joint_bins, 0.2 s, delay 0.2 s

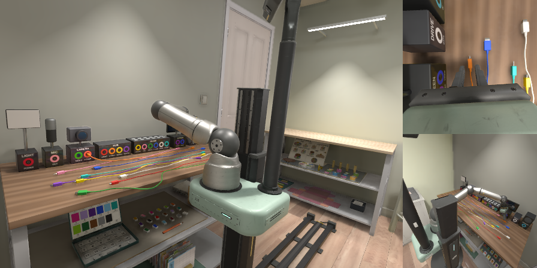R joints 79 75 -79 75 61 61 28, -319 -576 55, -42 -2 -91, -7 100 0, 24. Torso joints 466. Base. Camera 655 491 364, -70 -70 -17, -71 70 6

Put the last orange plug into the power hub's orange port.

128 128 128 128 128 128 128 56 128 128 128 128
